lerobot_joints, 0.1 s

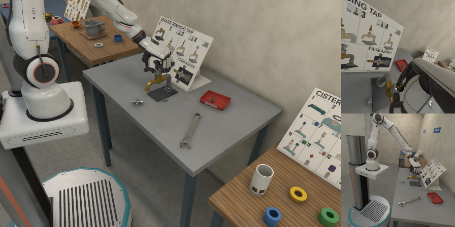R joints -26 5 131 -72 35 90, 545 140 973, 3 -1 -100, 94 -34 3, 19, tips 23 35 155, 25 89 157, 9 62 105, -14 57 94, -30 55 84. Torso joints 561. Base. Camera 223 -875 1570, 28 73 -62, 94 -33 4
{"j1.pos": -25.9, "j2.pos": 5.2, "j3.pos": 131.0, "j4.pos": -72.2, "j5.pos": 34.8, "j6.pos": 89.5, "grip.pos": 14, "thumb_x.pos": 23.3, "thumb_y.pos": 34.9, "thumb_z.pos": 155.0, "index_x.pos": 24.9, "index_y.pos": 88.7, "index_z.pos": 157.4, "middle_x.pos": 8.8, "middle_y.pos": 61.8, "middle_z.pos": 105.1, "ring_x.pos": -14.1, "ring_y.pos": 57.3, "ring_z.pos": 93.6, "little_x.pos": -30.2, "little_y.pos": 55.4, "little_z.pos": 84.4, "t1.pos": 560.9, "forward.pos": 0.0, "left.pos": 0.0, "turn_left.pos": 0.0}

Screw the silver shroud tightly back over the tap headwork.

{"j1.pos": -30.4, "j2.pos": 10.1, "j3.pos": 124.7, "j4.pos": -69.5, "j5.pos": 52.8, "j6.pos": 96.5, "grip.pos": 2, "thumb_x.pos": 24.4, "thumb_y.pos": 42.1, "thumb_z.pos": 153.4, "index_x.pos": 25.5, "index_y.pos": 84.3, "index_z.pos": 154.7, "middle_x.pos": 8.8, "middle_y.pos": 61.8, "middle_z.pos": 101.6, "ring_x.pos": -14.1, "ring_y.pos": 57.3, "ring_z.pos": 90.6, "little_x.pos": -29.8, "little_y.pos": 55.4, "little_z.pos": 81.5, "t1.pos": 560.9, "forward.pos": 0.0, "left.pos": 0.0, "turn_left.pos": 0.0}
